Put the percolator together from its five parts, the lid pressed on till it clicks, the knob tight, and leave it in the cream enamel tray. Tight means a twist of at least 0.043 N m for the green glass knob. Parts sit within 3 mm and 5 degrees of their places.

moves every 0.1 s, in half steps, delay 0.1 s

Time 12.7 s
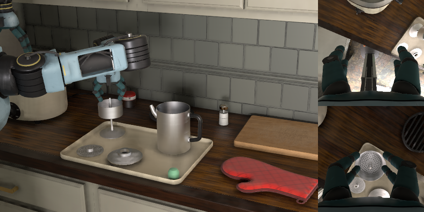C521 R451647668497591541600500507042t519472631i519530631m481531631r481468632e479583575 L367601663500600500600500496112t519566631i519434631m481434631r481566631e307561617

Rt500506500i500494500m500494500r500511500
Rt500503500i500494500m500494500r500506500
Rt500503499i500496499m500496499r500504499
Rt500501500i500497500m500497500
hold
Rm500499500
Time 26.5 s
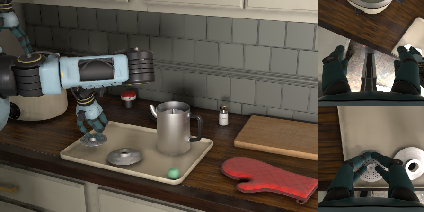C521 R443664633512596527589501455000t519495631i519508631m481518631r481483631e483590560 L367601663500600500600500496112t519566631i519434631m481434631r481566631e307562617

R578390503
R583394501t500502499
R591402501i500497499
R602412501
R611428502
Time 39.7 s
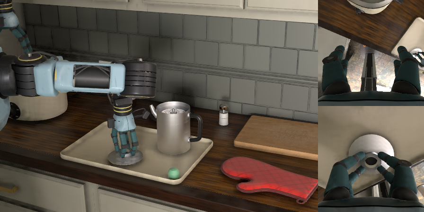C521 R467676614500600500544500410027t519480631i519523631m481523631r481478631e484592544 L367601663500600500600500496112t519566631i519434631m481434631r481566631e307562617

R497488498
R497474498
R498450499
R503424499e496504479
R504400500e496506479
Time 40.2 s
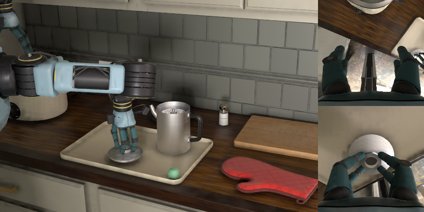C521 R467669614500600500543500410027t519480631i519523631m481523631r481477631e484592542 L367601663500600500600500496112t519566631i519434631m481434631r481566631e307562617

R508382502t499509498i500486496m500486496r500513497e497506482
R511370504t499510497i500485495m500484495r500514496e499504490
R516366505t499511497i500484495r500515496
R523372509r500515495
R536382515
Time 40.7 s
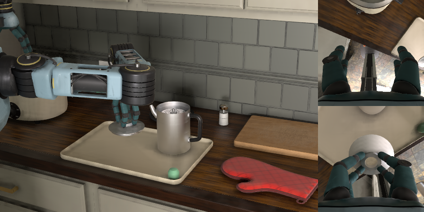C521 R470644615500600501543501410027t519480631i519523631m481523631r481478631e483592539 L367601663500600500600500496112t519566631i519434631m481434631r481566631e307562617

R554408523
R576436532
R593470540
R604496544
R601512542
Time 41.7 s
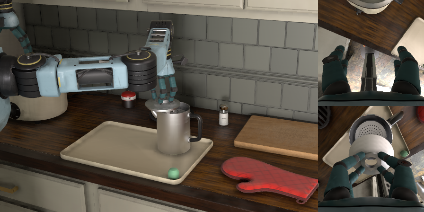C521 R500636628499600499543500410027t519480631i519523631m481523631r481478631e484588554 L367601663500600500600500496112t519566631i519434631m481434631r481566631e306562617

hold
hold
hold
R498498499
R507498504500500500500
R517498510500500504500
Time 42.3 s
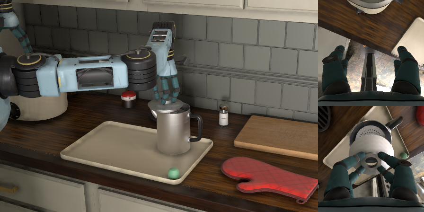C521 R501636629500600500543500410027t519480631i519523631m481523631r481478631e484588554 L367601663500600500600500496112t519566631i519434631m481434631r481566631e307562617

R527500514498500508500
R530502516497500510500
R525504513
R518506509498500503500
R510508503
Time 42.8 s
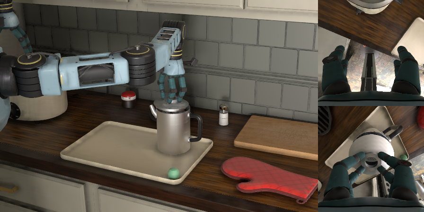C521 R507637632494600498543500410027t519480631i519523631m481523631r481478631e483587561 L367602663500600500600500496112t519566631i519434631m481434631r481566631e307562617

R504506500
R501504498
R501502498502500497500
R499502497503500495500
R497504498505500491500
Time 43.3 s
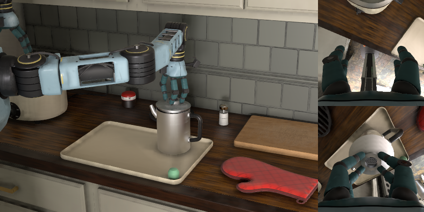C521 R508639633495600498543500410027t519480631i519523631m481523631r481478631e483587562 L367601663500600500600500496112t519566631i519434631m481434631r481566631e306562617

R493504496505500491500
R493504496505500491500
hold
hold
hold
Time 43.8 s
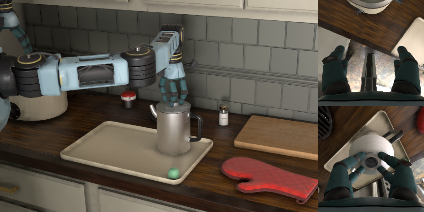C521 R508640632500600501544501410027t519480631i519523631m481523631r481478631e483588559 L367601663500600500600500496112t519566631i519434631m481434631r481566631e307562617

R497498498
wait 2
R497502498
R498508496
R498512496
R498514496
R498520499
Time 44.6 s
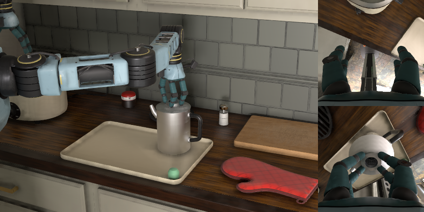C521 R508640632500600501544501410027t519480631i519523631m481523631r481478631e483588559 L367601663500600500600500496112t519566631i519434631m481434631r481566631e307562617

R499524497
hold
hold
R498514499
R499506497
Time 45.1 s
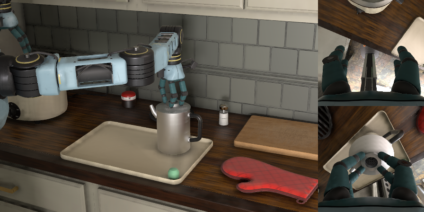C521 R507641632501600501544500410027t519480631i519523631m481523630r481478631e483588559 L366601662500600500600500496112t519566631i519434631m481434631r481566631e307562617

R499500497
R499494497
hold
hold
hold
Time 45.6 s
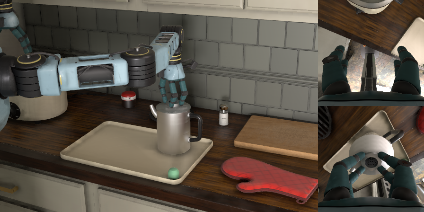C521 R508640633500600500544500410027t519480631i519523631m481523631r481478631e483588559 L367602663500600500600500496112t519566631i519434631m481434631r481566631e307562617

R497496498t500508497i500488496m500487496r500511496
Rt500503499i500496499m500496499r500504499
R497482498t500499500i500501500m500501500r500499500
R496466495t500497500i500503500m500503500r500497500
R497450486500504500500t500495500i500505500m500505500r500495500
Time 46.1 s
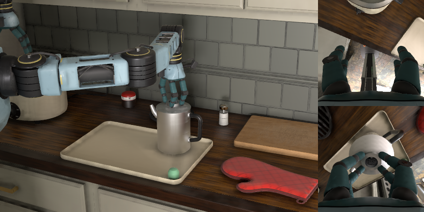C521 R508638633500600501544501410029t519479631i519524631m481524631r481477631e483587559 L367601663500600500600500496112t519566631i519434631m481434631r481566631e306562617

R496448472500510500500t500492500i500506500m500506500r500494500
R495454446500520500500i500504500m500504500
R496462421498528499500
R496474406498538499500t499498500
R495488404499544502500e497526424 Le504502500
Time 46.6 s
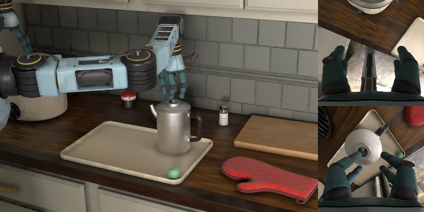C521 R507630622501600501530501405042t519471631i519529631m481529631r481471631e484588549 L367601663500600500600500496112t519566631i519434631m481434631r481566631e307562617

R493516407499546502500e491536422
R492546409499546502500e488534423
R492574409499546502500e481534416
R494590405497548501500e474532412
R493598403499548502500e468530413
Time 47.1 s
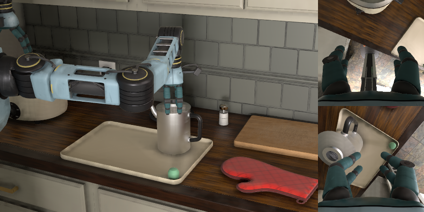C521 R507639603501600501497501400043t518470631i519529631m481529631r481471631e481596531 L367601663500600499600500496112t519566631i519434631m481434631r481566631e307562617

R493602403499548502500e464530417
R493604407499546502500
R493600411499546502500
R493592423499540502500
R494580436500534500500e471518459
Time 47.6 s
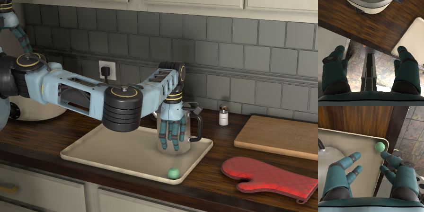C521 R506660585500600500465500406043t518470631i519529631m481529631r481471631e474600515 L367601663500600500600500496112t519566631i519434631m481434631r481566631e307562617

R495562457500522500500e481514474
R496546476500514500500
R497528489500506500500
hold
hold
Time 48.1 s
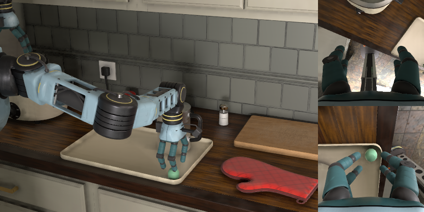C521 R506670579500600500455500411043t518470631i519529631m481529631r481471631e471602512 L367601663500600500600500496112t519566631i519434631m481434631r481566631e307562617

hold
hold
R498506496t500512500i500489500m500489500r500511500
R499514497t500503500i500495500m500496500r500504500
R499520497t500503500m500497500r500503500
R499522497t500505500i500495500m500495500r500504500
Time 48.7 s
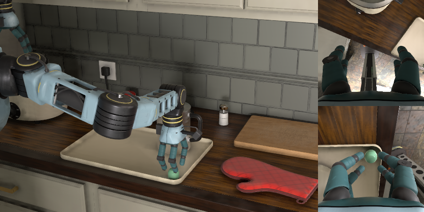C521 R506672579500600500455500411032t518475631i519523631m481524631r481476631e471602512 L367601663500600500600500496112t519566631i519434631m481434631r481566631e307562617

R497522498t500505500m500495500
R497520498t500505500
R497514498t500501500i500499500m500499500r500501500
R498508499t500505498i500493498m500493498r500507498
R497504501t500501500i500499500m500498500r500502500
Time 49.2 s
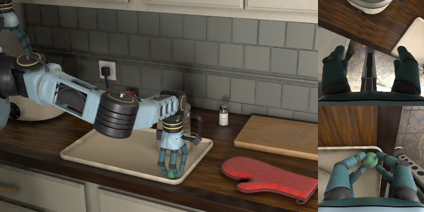C521 R506676579500600500455500411021t518481631i519519631m481519631r481480631e472602513 L367601663500600500600500496112t519566631i519434631m481434631r481566631e307562617

R496502502t500504499i500494499m500495499r500505499
R495502504t500506498i500490497m500491497r500509497
R496502507t500499501i500502501m500501501r500499501
R495504509m500503501
R495506509t500496502i500506502m500505502r500496502e504508509
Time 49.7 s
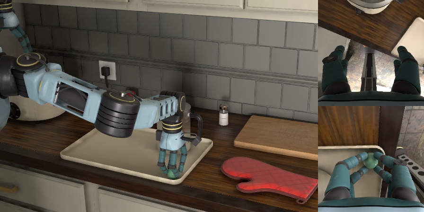C521 R506677580500600500455500411016t518483631i519515630m481516630r481484630e472602514 L367601663500600500600500496112t519566631i519434631m481434631r481566631e307562617

R495508509t500497501i500505501m500504501r500497501
R496506507
Rt501500500i500500499m500501500r500499500
Rt500501500i500499500m500499500r500501500
Rm500499500r500501500
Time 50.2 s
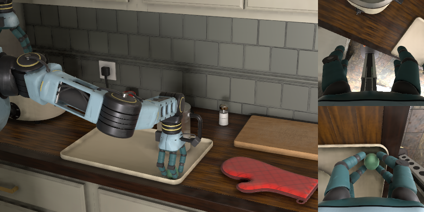C521 R505678582500600500455500411022t519481632i519519631m481519631r481481631e473603515 L367601663500600500600500496112t519566631i519434631m481434631r481566631e307562617

Ri500499500
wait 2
Rt500506500i500495500m500495500r500505500
hold
Rt500507500i500495500m500495500r500505500
Rt500503499i500496499m500496499r500503499
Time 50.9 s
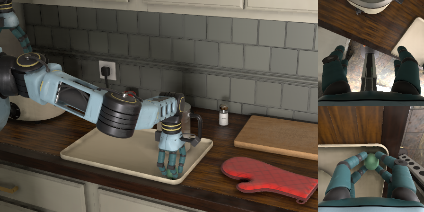C521 R505678582500600500455500411016t518485632i519517632m481516632r481485632e473603515 L367601663500600500600500496112t519566631i519434631m481434631r481566631e307562617

Rt500506497i500491497m500491497r500508497
Rt500509495i500486494m500486494r500513494
Ri500485494m500486494
Ri500486494
Ri500488495r500510496
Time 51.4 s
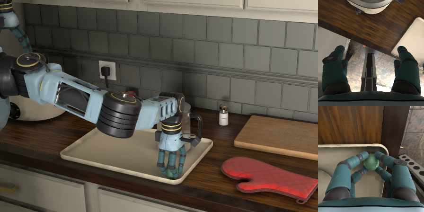C521 R505678582500600500455500411011t519487630i519515631m481514631r481487630e473603515 L367601663500600500600500496112t519566631i519434631m481434631r481566631e307562617

hold
hold
hold
R498482499
R497464501500496500500
R498438515500482500500
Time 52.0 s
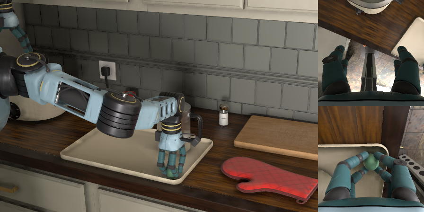C521 R505677582500600500455500411010t519487630i519513630m481514630r481488630e473603515 L367601663500600500600500496112t519566631i519434631m481434631r481566631e307562617

R499416532500464500500e513488517
R499398551500436500500e523484535
R501388564500412500500e529480548
R503382572500392500500e534478563
R503378576500382500500e535474570
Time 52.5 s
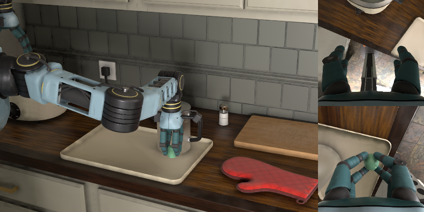C521 R506659591500600500491500400010t519487630i519513630m481514630r481488630e477599521 L367601663500600500600500496112t519566631i519434631m481434631r481566631e307562617

R502378581500378500500e534472579
R500382584500378500500e532468587
R501390592500378500500e529466599
R501402599500378500500
R503430607500380500500
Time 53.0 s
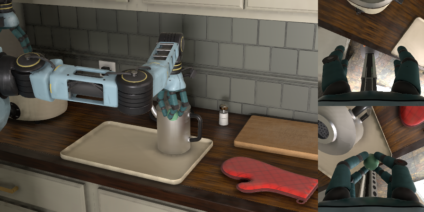C521 R507635608500600500570500429011t519487630i519514630m481513630r481487630e483593539 L367601663500600500600500496112t519566631i519434631m481434631r481566631e307562617

R503458607501380498500
R502486602503386499500
R501506587503396499500
R500520561503420499500
R500526535501446498500
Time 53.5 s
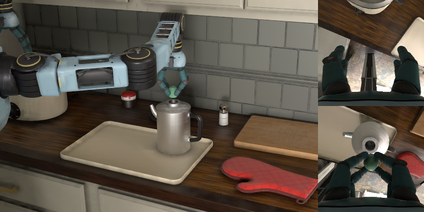C521 R507629629499600499600501501011t519487630i519514630m481513630r481487630e483586558 L367602663500600500600500496112t519566631i519434631m481434631r481566631e306562617

R499520513
R499512502501488498500
Ri501489496m501489495r501510496
Ri501489496m501489495r501510496
R497498498i501489496m501489495r501510496
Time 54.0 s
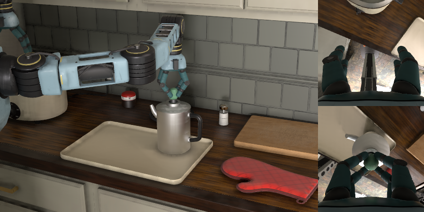C521 R508633632500600500598500519011t519487630i519514630m481513630r481487630e483586560 L367601663500600500600500496112t519566631i519434631m481434631r481566631e306562617

Rt498507498i501489496m501489495r501510496
R497500498501492498500i502489496m502489495r502510496
R497502498500478500500i502489496m502489495r502510496
R498506496500464500500i502489495m502489495r502510496
R498508496500456500500i502489495m502489495r502510496
R498508496502454501500i502489495m502489495r502510496
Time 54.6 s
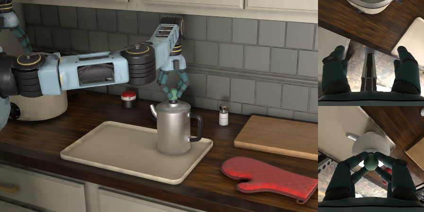C521 R508634632500600500595500532011t519487631i519514630m481513630r481487630e483586560 L367601663500600500600500496112t519566631i519434631m481434631r481566631e306562617

R497508498502456501500i502489496m502489495r502510496
R497506498500466500500i502489496m502489495r502510496
R498506496500480500500i502489496m502489495r502510496
R498506496i502489496m502489495r502510496
R498506496i502489496m502489496r502510496
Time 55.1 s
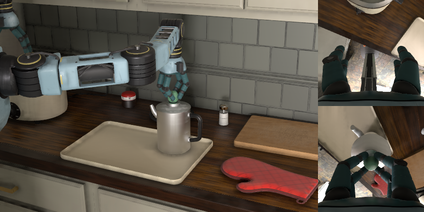C521 R508636632500600500584500554011t519487631i519514630m481513630r481487630e483587559 L367601663500600500600500496112t519566631i519434631m481434631r481566631e306562617

R497504498i502489496m502489496r502510496
Ri502489496m502489496r502510496
Ri502489496m502489495r502510496
Ri502489496m502489495r502510496
Ri502489496m502489495r502510496
Ri502489496m502489495r502510496
R497500498500504500500i502489496m502489496r502510496
R497500498500524500500i502489496m502489496r502510496
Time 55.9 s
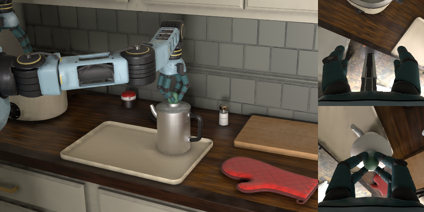C521 R508636632499600500584501554011t519487631i519514630m481513630r481487630e483587560 L367601663500600500600500496112t519566631i519434631m481434631r481566631e307562617

R497500498500548500500i502489496m502489496r502510496
R497500498500584500500i502489496m502489495r502510496
R497500498500612500500i502489496m502489495r502510496
R497500498500630500500i502489496m502489495r502510496
R498500499500638500500i502489496m502489496r502510497
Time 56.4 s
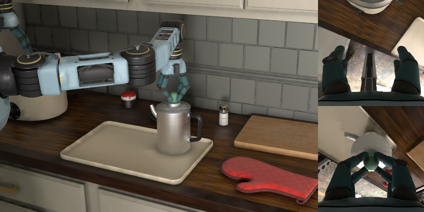C521 R508636632499600500600501509011t519487631i519514630m481514630r481487630e483587559 L367601663500600500600500496112t519566631i519434631m481434631r481566631e307562617

R498500499500642500500i502489496m502489496r502509497
R497500501498642499500i502489496m502489496r502510497
R497500501498642499500i503489496m503489495r503510496
R498500499498640499500i503489496m503489495r503510496
R498500499501640498500i503489496m503488495r503509496
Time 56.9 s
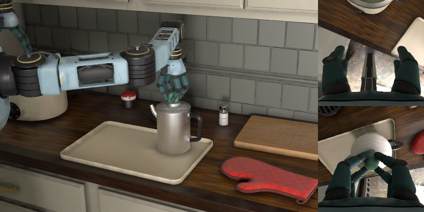C521 R507637633500600500561500421011t519487631i519514630m481514630r481488630e483587560 L367601663500600500600500496112t519566631i519434631m481434631r481566631e307562617

R498500499501640498500i503489496m503488495r503509496
R498500499500640500500i503489495m503488495r503509496
R498500499500640500500i503489495m503488495r503509496
R498500499500642500500i503489496m503489496r503509497
R498500499500642500500i503489496m503488496r503509497e499492506 Le504504500
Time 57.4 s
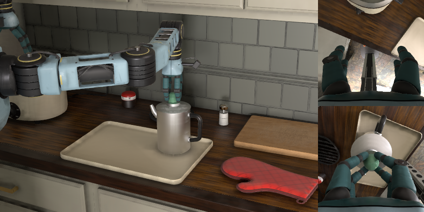C521 R508637633500600500466500406011t519487631i519514630m481514630r481488630e483587560 L367601663500600500600500496112t519566631i519434631m481434631r481566631e307562617

R498500499500640500500i503489496m503488496r503509497
R498500499500640500500i503489496m503489495r503509496
R498500499500640500500i503488496m503488495r503509496
R498500499499642502500i503489496m503488495r503509496
R499500497499640502500i503489496m503489495r503509496
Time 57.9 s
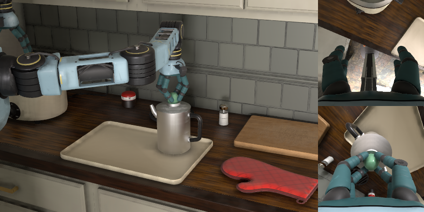C521 R508637633500600500402500478011t519487631i519514630m481514630r481487630e483587560 L367601663500600500600500496112t519566631i519434631m481434631r481566631e307562617

R499500497500640500500i503489496m503489495r503509497
R497500498500640500500i503489496m503489495r503509497
R497500498500640500500i503489496m503489495r503509497
R497500498500642500500i503489496m503489496r503510497
R498500496500638500500i503489496m503489496r503510497
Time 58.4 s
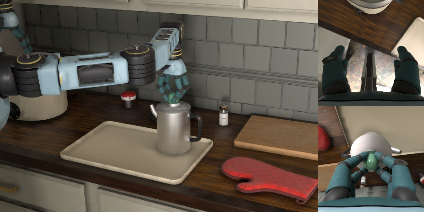C521 R508637632500600500429500570011t519487631i519514630m481513630r481487630e483587560 L367601663500600500600500496112t519566631i519434631m481434631r481566631e307562617

R497500498500620500500i503489496m503489496r503510497
R498500499500594500500i503489496m503489495r503510496
R498500499500560500500i503489496m503489495r503510496
Ri503489496m503489495r503510496
Ri503489496m503489495r503509496
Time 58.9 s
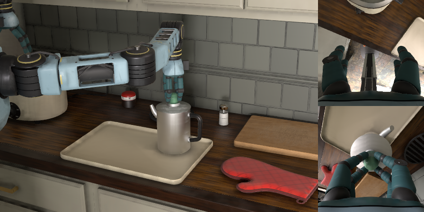C521 R508637632500600499492501600011t519487631i519514630m481513630r481487630e483587560 L367601663500600500600500496112t519566631i519434631m481434631r481566631e307562617

Rt499507497i503489496m503489496r503509496
Ri503489496m503489496r503510496
Ri503489496m503489496r503510497
Rt499504499i502494498m502494498r502505498
R498500496500496500500t499500500i500501500m500501500r500501500
R498500496500488500500t500498500i500502500m500502500r500498500
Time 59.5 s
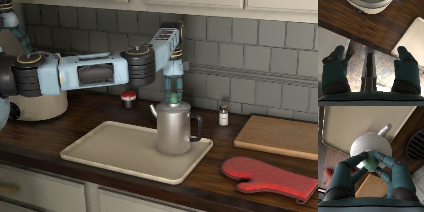C521 R508637632500600499494501600011t519487631i519514630m481513630r481487630e483587560 L367601663500600500600500496112t519566631i519434631m481434631r481566631e307562617

R498500499500478500500t500496500i500504500m500504500r500496500
R498500499502460501500t500491500i500508500m500508500r500492500
R498500499502436501500t499490500i500509500m500509500r500491500
R498498496500410500500t499491500r500492501
R497496498501386498500t499497500i500501501m500502501r500497501
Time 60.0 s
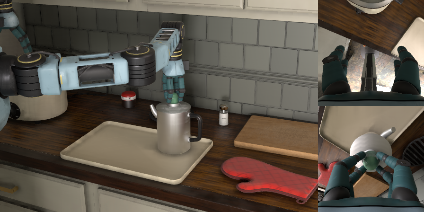C521 R508637633499600500468500595029t519478631i519523630m481522630r481479630e483587560 L367601663500600500600500496112t519566631i519434631m481434631r481566631e306562617

R497496498501370498500t500501500
R497496498500360500500
R497498498500356500500i500499500
R497498498500356500500
R497498498500356500500
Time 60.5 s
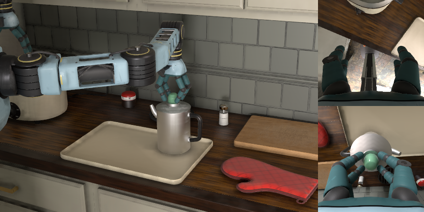C521 R508637633500600500405500530029t519477631i519523631m481523631r481477631e483587560 L367601663500600500600500496112t519566631i519434631m481434631r481566631e306562617

R497496498501356498500
R497496498501356498500
R497496498501356498500
R498498496500356500500
R498498496500356500500
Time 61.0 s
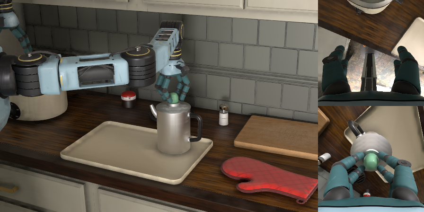C521 R508637633500600500425500434029t519477631i519523631m481522631r481477631e483588560 L367601663500600500600500496112t519566631i519434631m481434631r481566631e306562617

R498498496500356500500
R497498498500356500500
R497496498500356500500
R497496498500356500500
R498496496500356500500
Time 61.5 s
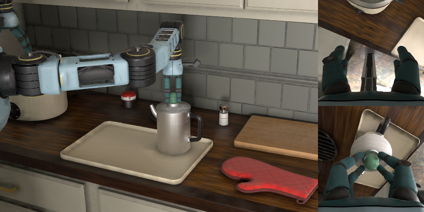C521 R508637633500600500518500402029t519477631i519523631m481522631r481477631e483588560 L367601663500600500600500496112t519566631i519434631m481434631r481566631e306562617

R498496496502356501500
R498496496502356501500e499492502 Le505500499
R498498496502356501500
R498496499503368499500
R499498497501390498500
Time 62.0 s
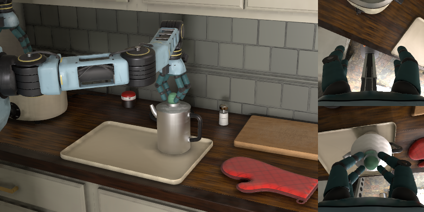C521 R508637633500600500593500464029t519477631i519523631m481522631r481477631e483587559 L367601663500600500600500496112t519566631i519434631m481434631r481566631e306562617

R498498499500422500500
R497498498500456500500
R497498498
hold
hold
